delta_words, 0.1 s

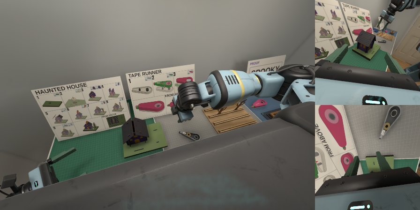R 103 469 330, -2 96 27, 29 27 -92, 51. L -302 463 110, 72 14 68, 69 1 -73, 109. Base. Camera 623, 0 76 65, 100 0 0

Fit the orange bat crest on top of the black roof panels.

R right 54 down 4 away 9 tipaway 2 close 13 L right 0
